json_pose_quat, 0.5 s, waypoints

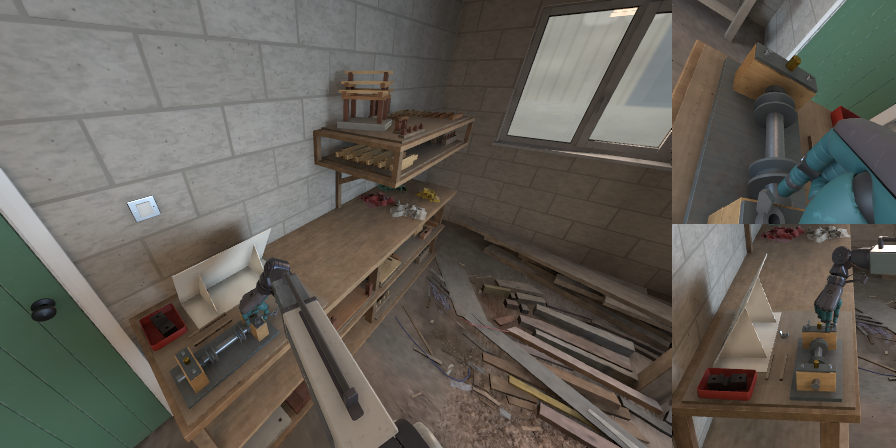R 647 -5 922, 3 -4 -100, 27 96 -3, 24, tips 15 15 122, 15 74 123, 7 35 82, -8 29 72, -18 30 63. Base. Camera 24 115 1685, 66 -53 -53, -62 -78 0
{"arm": {"position": [0.647, -0.005, 0.922], "rotation": [0.019, 0.139, 0.990, -0.016], "gripper": 0.024, "thumb": [0.015, 0.015, 0.122], "index": [0.015, 0.074, 0.123], "middle": [0.007, 0.035, 0.082], "ring": [-0.008, 0.029, 0.072], "little": [-0.018, 0.030, 0.063]}, "base": [0.000, 0.000, 0.000]}

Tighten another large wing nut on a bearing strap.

{"arm": {"position": [0.656, -0.037, 0.928], "rotation": [0.001, 0.138, 0.990, 0.000], "gripper": 0.027, "index": [0.015, 0.079, 0.123], "middle": [0.007, 0.036, 0.086], "ring": [-0.008, 0.031, 0.077], "little": [-0.017, 0.032, 0.070]}}
